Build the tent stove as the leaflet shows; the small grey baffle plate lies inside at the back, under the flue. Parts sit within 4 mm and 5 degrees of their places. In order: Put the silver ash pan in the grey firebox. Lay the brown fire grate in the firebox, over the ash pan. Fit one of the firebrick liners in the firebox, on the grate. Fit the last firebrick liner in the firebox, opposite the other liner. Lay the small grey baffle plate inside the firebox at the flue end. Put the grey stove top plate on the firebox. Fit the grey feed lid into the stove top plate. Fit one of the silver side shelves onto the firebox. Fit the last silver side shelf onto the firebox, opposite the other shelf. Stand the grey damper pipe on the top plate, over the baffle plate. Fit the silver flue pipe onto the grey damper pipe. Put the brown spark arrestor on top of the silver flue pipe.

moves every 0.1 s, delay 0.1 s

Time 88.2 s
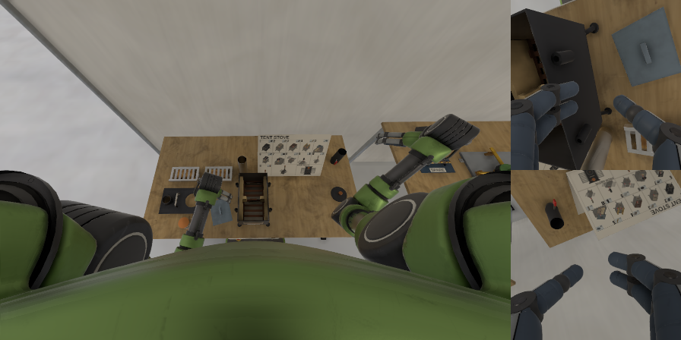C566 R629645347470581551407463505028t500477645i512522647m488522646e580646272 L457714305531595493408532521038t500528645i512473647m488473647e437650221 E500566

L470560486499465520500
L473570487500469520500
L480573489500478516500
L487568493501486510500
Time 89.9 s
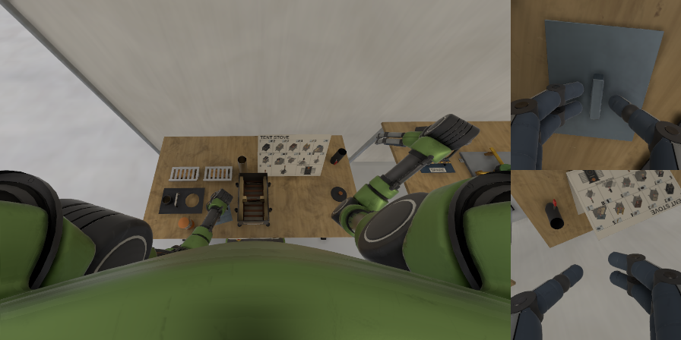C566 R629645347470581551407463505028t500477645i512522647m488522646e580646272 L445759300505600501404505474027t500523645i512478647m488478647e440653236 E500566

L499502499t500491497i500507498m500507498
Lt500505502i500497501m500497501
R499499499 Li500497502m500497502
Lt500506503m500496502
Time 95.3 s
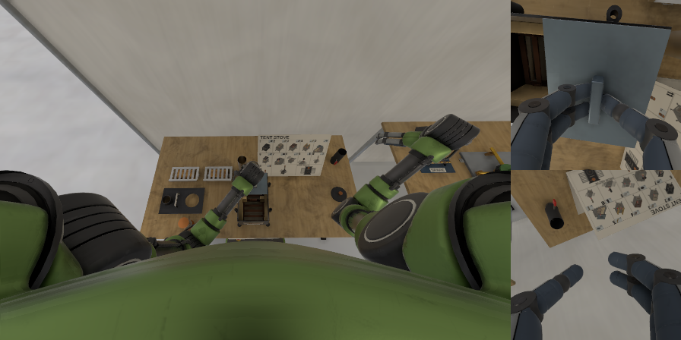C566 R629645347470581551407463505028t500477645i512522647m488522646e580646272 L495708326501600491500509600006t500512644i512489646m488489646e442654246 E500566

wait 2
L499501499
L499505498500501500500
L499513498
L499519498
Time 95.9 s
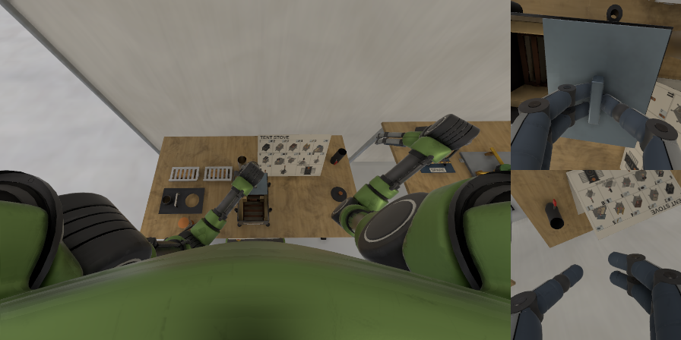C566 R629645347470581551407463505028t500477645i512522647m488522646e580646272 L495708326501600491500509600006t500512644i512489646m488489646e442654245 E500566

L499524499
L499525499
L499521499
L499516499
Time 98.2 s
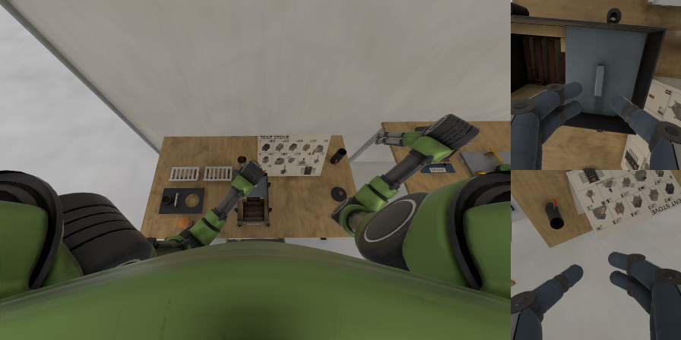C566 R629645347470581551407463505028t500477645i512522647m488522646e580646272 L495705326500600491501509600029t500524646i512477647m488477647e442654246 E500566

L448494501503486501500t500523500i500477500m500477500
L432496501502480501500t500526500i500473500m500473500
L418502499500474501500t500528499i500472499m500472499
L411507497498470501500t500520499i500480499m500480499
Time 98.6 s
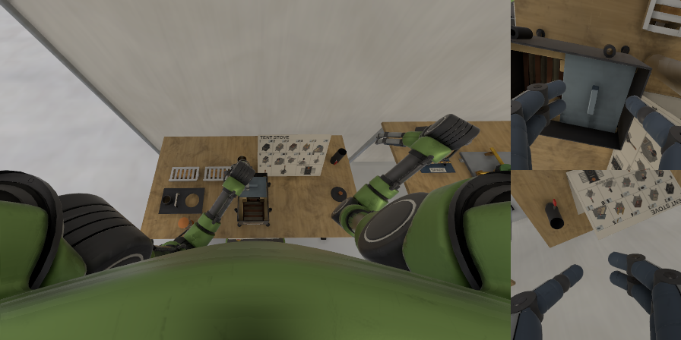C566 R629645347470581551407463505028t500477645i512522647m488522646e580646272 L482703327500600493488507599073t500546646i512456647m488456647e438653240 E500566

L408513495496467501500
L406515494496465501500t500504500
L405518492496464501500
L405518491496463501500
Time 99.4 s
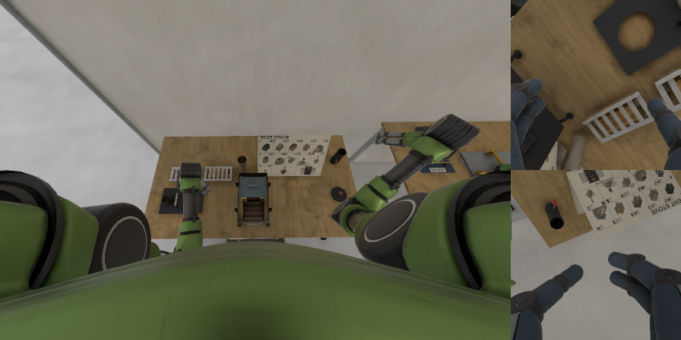C566 R629645347470581551407463505028t500477645i512522647m488522646e580646272 L421713323508599489422514560113t500566645i512436647m488436647e446652234 E500566

L405523487501466501500
L407526487502468501500
L411535487502470501500
L418544487503474501500
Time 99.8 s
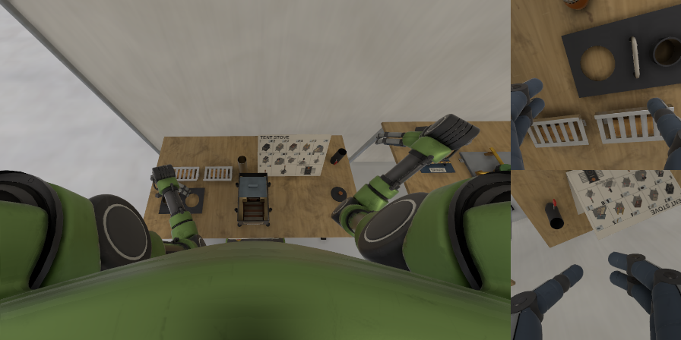C566 R629645347470581551407463505028t500477645i512522647m488522646e580646272 L391721319513599494404514526113t500566645i512436647m488436647e445653245 E500566

L437552490502481501500
L459556493501487501500
L480549497
L493538499
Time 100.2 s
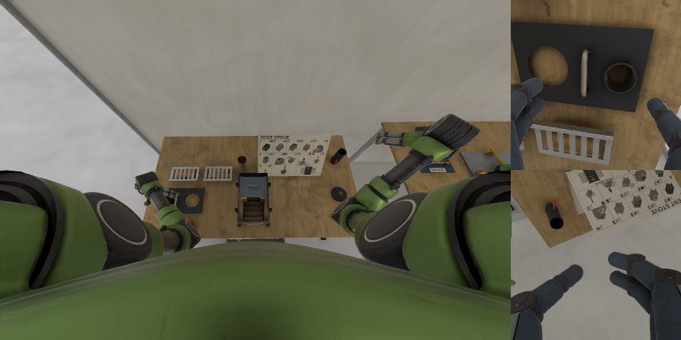C566 R629645347470581551407463505028t500477645i512522647m488522646e580646272 L368737316514599499401514501113t500566645i512436647m488436647e435653256 E500566

L499521500
hold
L500502499501500501500
hold
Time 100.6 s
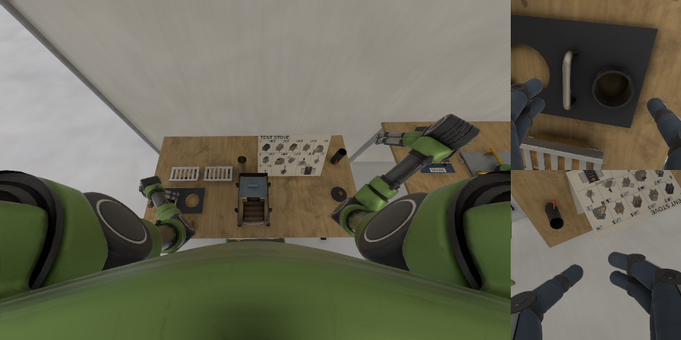C566 R629645347470581551407463505028t500477645i512522647m488522646e580646272 L366747316513599499401513499113t500566645i512436647m488436647e431652260 E500566

hold
hold
L500506500
L500513501
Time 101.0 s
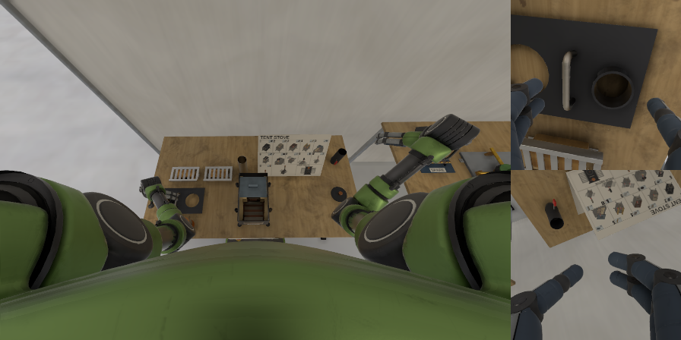C566 R629645347470581551407463505028t500477645i512522647m488522646e580646272 L366747315513599500401513499113t500566645i512436647m488436647e431652260 E500566

L500519501500501500500
L500521500
L500520500
L500518500
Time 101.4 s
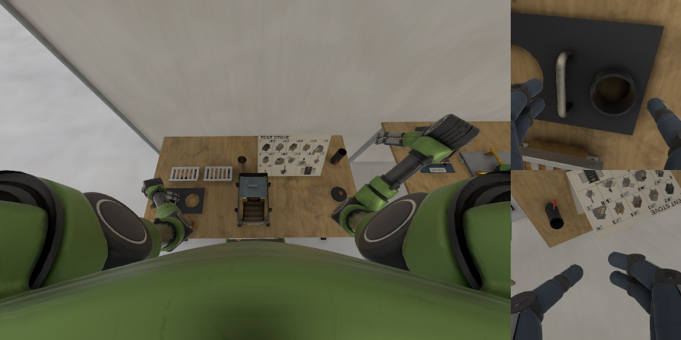C566 R629645347470581551407463505028t500477645i512522647m488522646e580646272 L366752316513599500401513499113t500566645i512436647m488436647e429651262 E500566

L501512500
hold
hold
hold
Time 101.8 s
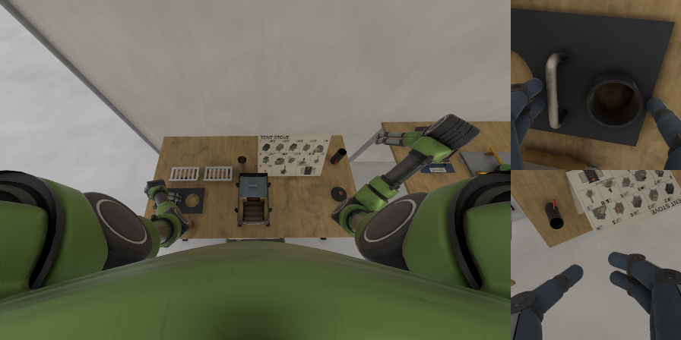C566 R629645347470581551407463505028t500477645i512522647m488522646e580646272 L367757316513599500401513499113t500566645i512436647m488436647e426650265 E500566

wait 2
Lt500495500i500505500m500505500
hold
Lt500495500i500505500m500505500
Lt500495500i500505500m500505500
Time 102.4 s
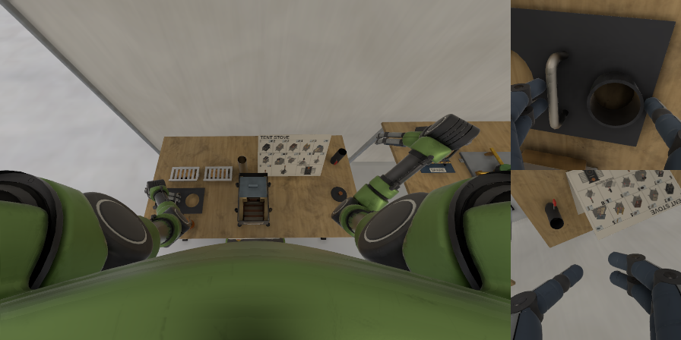C566 R629645347470581551407463505028t500477645i512522647m488522646e580646272 L367757316513599500401513499105t500562646i512440647m488440646e426650265 E500566

Lt500495500i500505500m500505500
Lt500495500i500505500m500505500
Lt500495500i500505500m500505500
Lt500500499i500501500m500501500
Lt500488501i500510501m500510501
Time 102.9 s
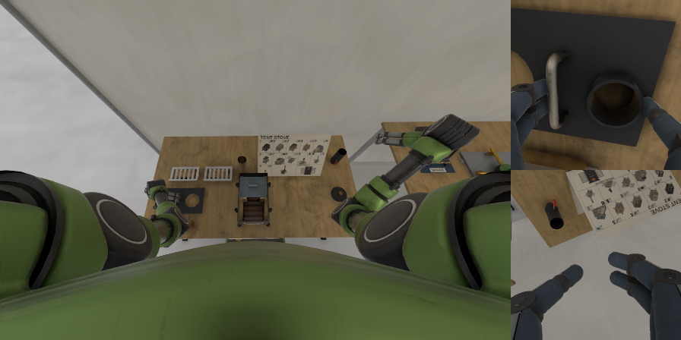C566 R629645347470581551407463505028t500477645i512522647m488522646e580646272 L367757316512599500401512500092t500555645i512446647m488446647e426650265 E500566

Lt500474499i500520500m500520500
Lt500463496i500528499m500529499
hold
L500496499t500463495i500530498m500530498
L500489499
L500480499
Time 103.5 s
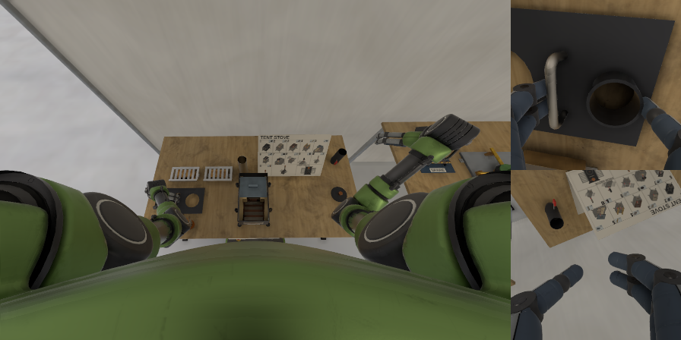C566 R629645347470581551407463505028t500477645i512522647m488522646e580646272 L367757316512599500401512500090t500553645i512447647m488447647e427650265 E500566

L499471500
L500471500
L501476499
hold
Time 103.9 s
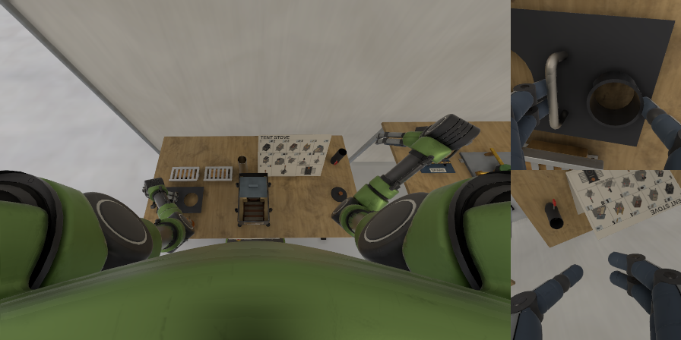C566 R629645347470581551407463505028t500477645i512522647m488522646e581646272 L367750316511599500401511500090t500554645i512447647m488447647e431652261 E500566

hold
hold
L499496500
L501494500
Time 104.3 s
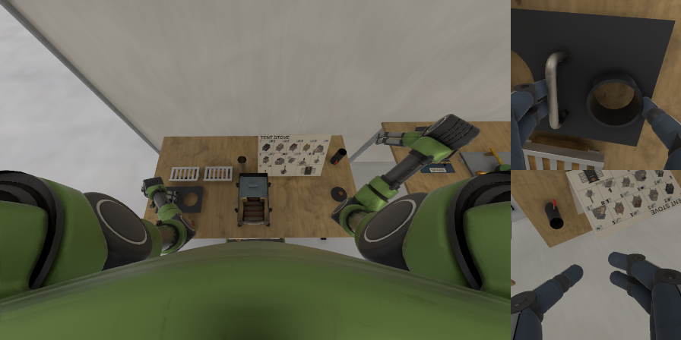C566 R629645347470581551407463505028t500477645i512522647m488522646e581646272 L367748316511599500401511500090t500554645i512447647m488447647e432652260 E500566

L510486500498501496500
L522476500495502494500
L535462503494505493500
L545452505495508494500
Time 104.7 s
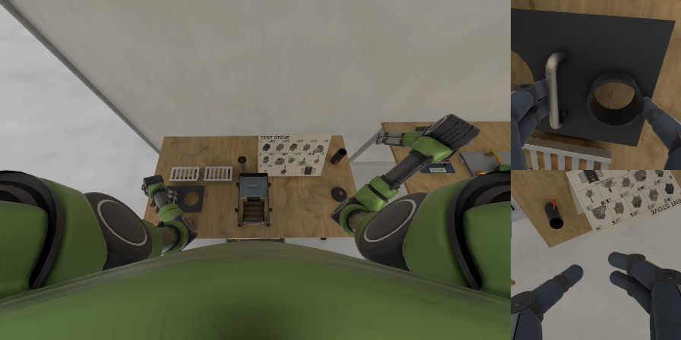C566 R629645347470581551407463505028t500477645i512522647m488522646e581646272 L371744316513599497401513500090t500554645i512447647m488447647e433652259 E500566

L551446508498513495500
L552443509499517497500
L553442510500520497500
L553442511500522497500
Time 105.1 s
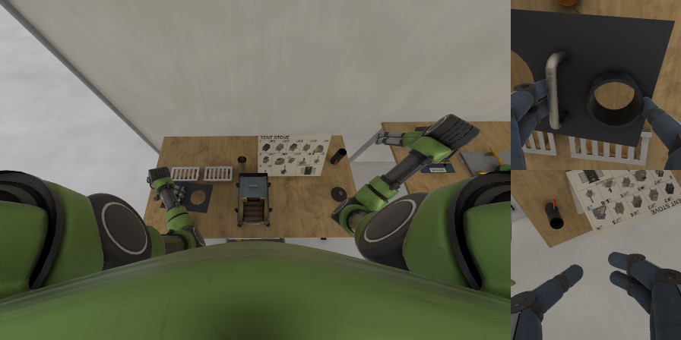C566 R629645347470581551407463505028t500477645i512522647m488522646e580646272 L387728319514599491402515515090t500554645i512447647m488447647e441653250 E500566

L554444511500524497500
L555447511500526497500
L558450510500527497500
L560453509499527497500
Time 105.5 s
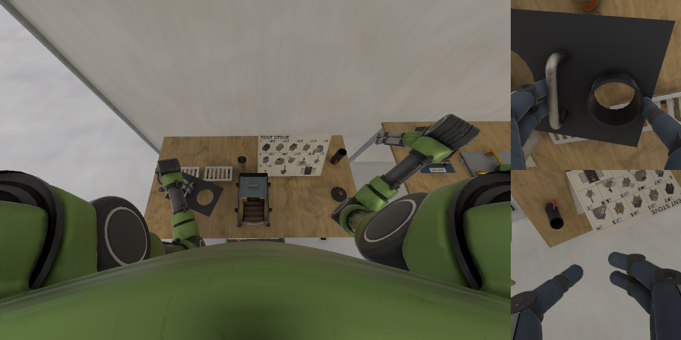C566 R629645347470581551407463505028t500477645i512522647m488522646e580646272 L405710322511599488410515541090t500554645i512447647m488447647e446653242 E500566

L563457508499527497500
L566462507499527497500
L568467506499528497500
L570471505499528498500
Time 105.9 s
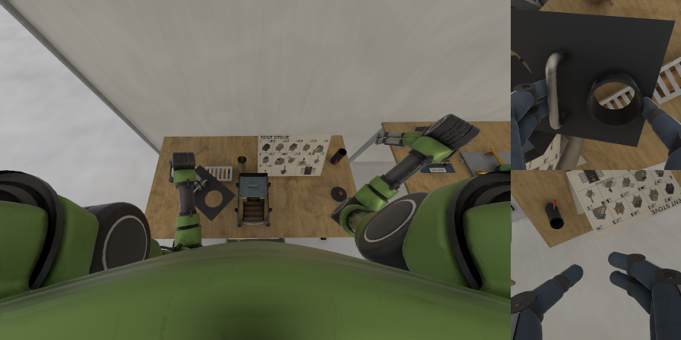C566 R629645347470581551407463505028t500477645i512522647m488522646e580646272 L426697325507599485427515567090t500554645i512447647m488447647e445653237 E500566

L571475504499528498500
L573478504499527498500
L574481503499526498500
L575483502498526498500
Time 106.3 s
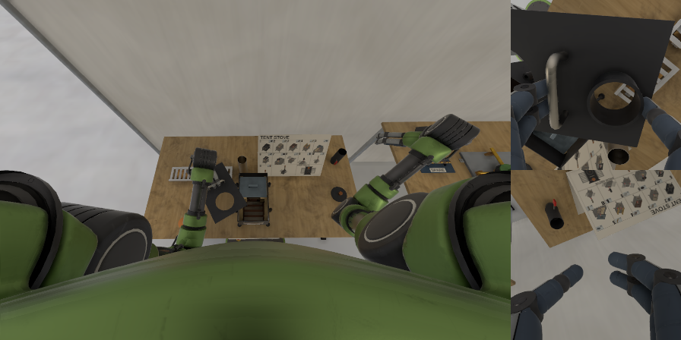C566 R629645347470581551407463505028t500477645i512522647m488522646e580646272 L449690327501599484452514587090t500554645i512447647m488447647e442653237 E500566

L575485501498525498500
L575489500498525498500
L575496500498523498500
L572505499498521498500
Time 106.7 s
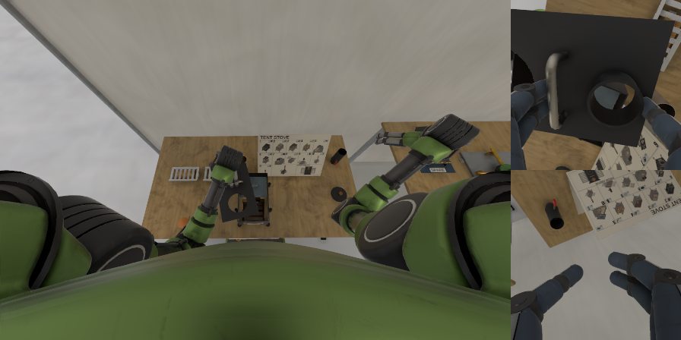C566 R629645347470581551407463505028t500477645i512522647m488522646e580646272 L474686327497599485479514597090t500554645i512447647m488447647e442653244 E500566

L561521499498517498500
L545535499499512499500
L526540499499507499500
L510535499
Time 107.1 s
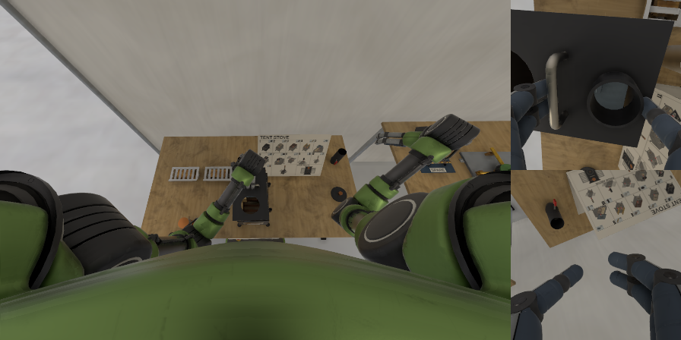C566 R629645347470581551407463505028t500477645i512522647m488522646e579646272 L493694327494599486498514599090t500554645i512447647m488447647e445653250 E500566

L502521500
L499509500
L499500500
hold
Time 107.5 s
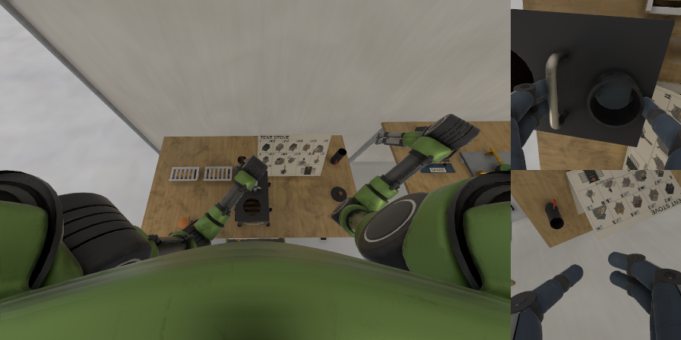C566 R629645347470581551407463505028t500477645i512522647m488522646e580646272 L495702327495599486500514599090t500554645i512447647m488447647e445653250 E500566

hold
hold
L500499499496500501500
L501503499495500502500
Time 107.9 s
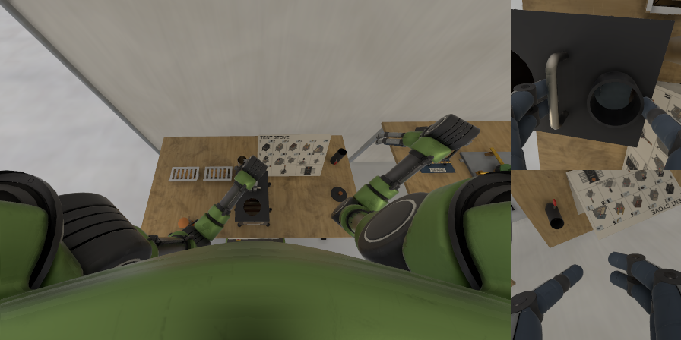C566 R629645347470581551407463505028t500477645i512522647m488522646e580646272 L495702327495599486500514599090t500554645i512447647m488447647e445653249 E500566

L502507499495500502500
L501510499
L500507503
L499503505
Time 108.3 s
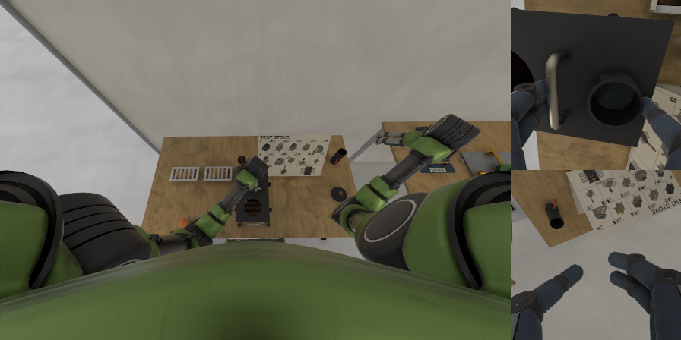C566 R629645347470581551407463505028t500477645i512522647m488522646e580646272 L495706327493598483500517599090t500554645i512447647m488447647e446653251 E500566

L499499505500500500500
L500498501502500500500
L503498499
L506497499
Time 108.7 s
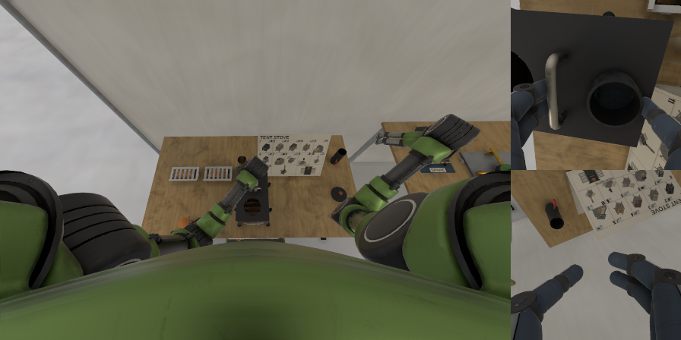C566 R629645347470581551407463505028t500477645i512522647m488522646e580646272 L495707328493599485500515599090t500553645i512447647m488447647e446653251 E500566

L505498499499500496500
L501500499499500494500
L497500498498500494500
L496499498498500496500
